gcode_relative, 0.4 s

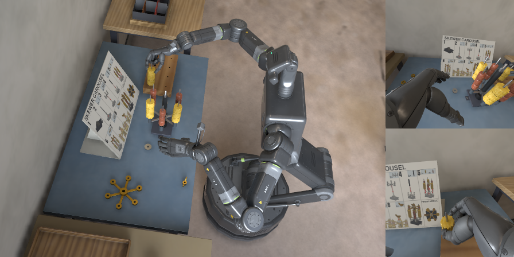R 657 -225 152, 22 60 -77, 94 -34 0, 20, tips 15 22 124, 15 70 125, 7 43 72, -10 41 64, -21 39 58. L 484 219 216, 12 -69 -72, -99 -17 0, 96, tips 15 12 123, 21 -106 124, 4 -106 125, -13 -107 122, -28 -104 102. Base. Camera 463 1163 1626, -3 -58 -81, -99 -11 11

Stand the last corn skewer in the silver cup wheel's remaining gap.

T1 G91 G1 X0.5 Y0.0 Z9.3 A0.0 B0.0 C0.0 S3.9
T1 M100 (thumb) -0.4 1.4 -0.1
T1 M100 (index) 0.1 -2.4 -0.4
T1 M100 (middle) 0.1 0.1 -2.5
T1 M100 (ring) 0.0 0.1 -2.7
T1 M100 (little) 0.3 0.0 -1.9
